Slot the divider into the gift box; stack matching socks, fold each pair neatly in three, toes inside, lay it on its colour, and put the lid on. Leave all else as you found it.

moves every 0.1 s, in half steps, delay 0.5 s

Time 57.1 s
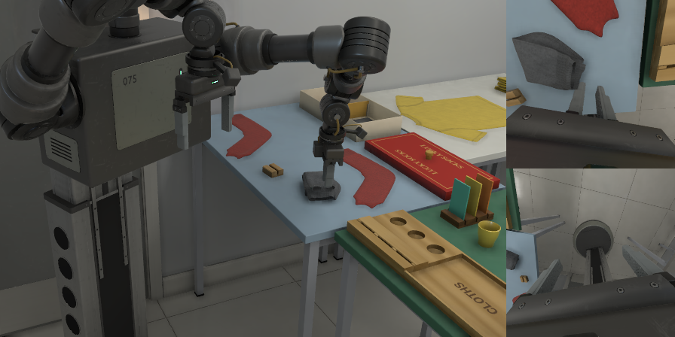C526 R483614518500600500436500423110e449533465 L558688620500600507508507401020e564580568

L441498625501516501500e549504672
L439500629501518501500e536504684
L435500627503518500500
L432500625501518499500
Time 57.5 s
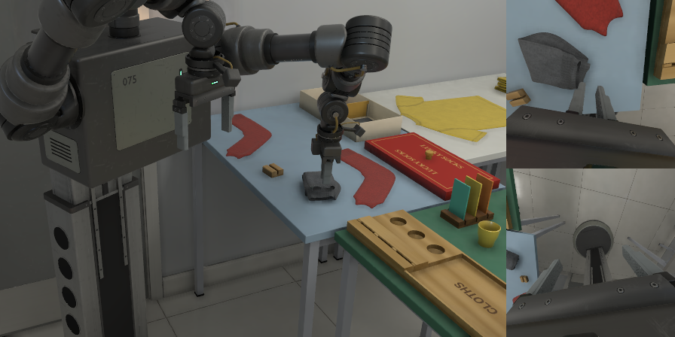C526 R483614518500600500436500423110e449533465 L556687624500600507505507400023e566579572

L424500619501518499500
L416500615503518500500
L404500605503518500500
L394500595501518501500
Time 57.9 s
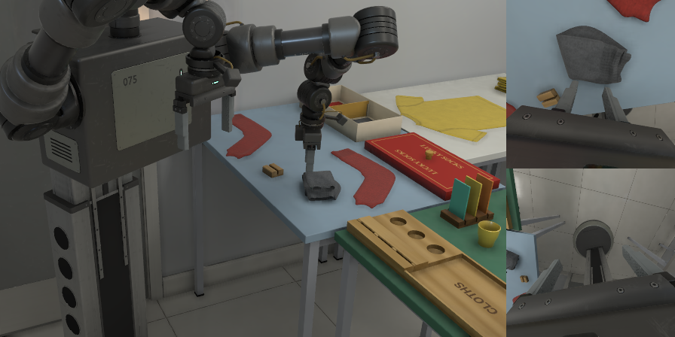C526 R483614518500600500436500423110e449534465 L546687646500600508495508400045e575580602

L386500586501518501500
L385500581501518499500
L389502580501518499500
L398504581501516499500
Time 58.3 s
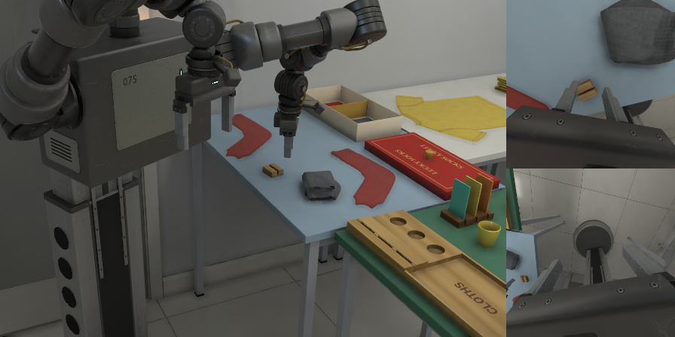C526 R483614518500600500436500423110e449533465 L532687670502600509483509402045e573582638

L421506567503514500500
L446508550503510500500
L473506527
L491502511500502500500
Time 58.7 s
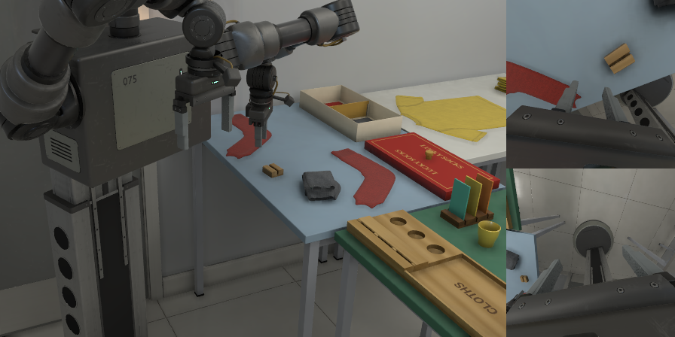C526 R483614518500600500436500423110e449533465 L511687687503600509472509405045e560588668

hold
hold
hold
L500514500
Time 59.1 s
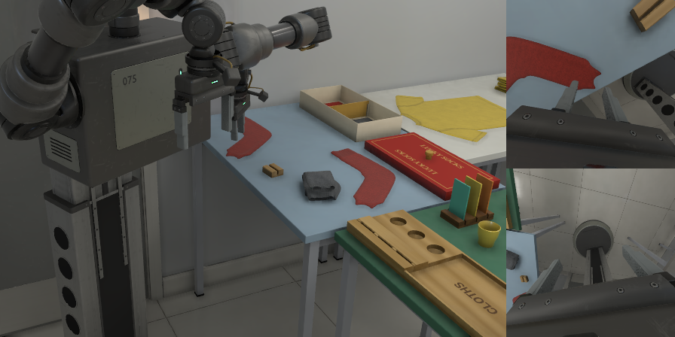C526 R483614518500600500436500423110e449533465 L495688701504599510463510408045e546596684

L500532500
L499544499
L499546499500502500500
L499548499
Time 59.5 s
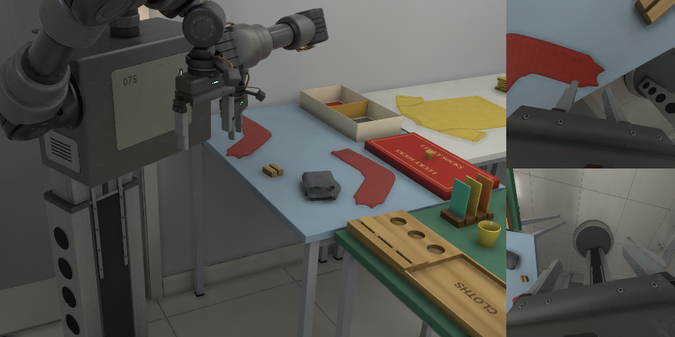C526 R483614518500600500436500423110e449533465 L494688702504599509462510408045e545597685

L499548499
L500544500
L500538500500500500491
L501522504
